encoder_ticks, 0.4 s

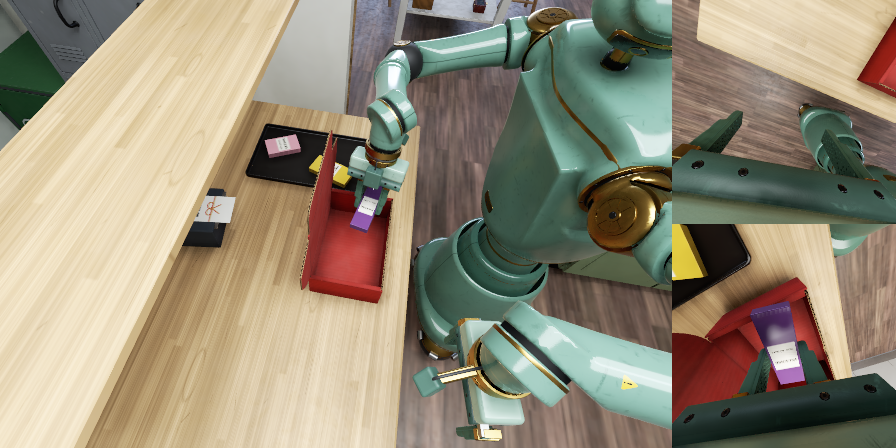R joints 88 4 -73 93 108 -111 -129, 479 89 109, 9 25 -96, -93 36 1, 38. L joints 29 117 -17 120 142 -94 47, 365 456 192, 0 0 -100, 0 -100 0, 110. Torso joints 232. Base. Camera 561 532 731, -2 -53 -85, -100 -3 4
3051,2097,1215,3104,3277,785,578,38,2379,3385,1851,3409,3659,983,2584,110,232,0,0,2048

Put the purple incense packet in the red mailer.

3052,1954,1240,2896,3255,790,377,0,2380,3384,1850,3409,3660,984,2583,110,232,0,0,2048
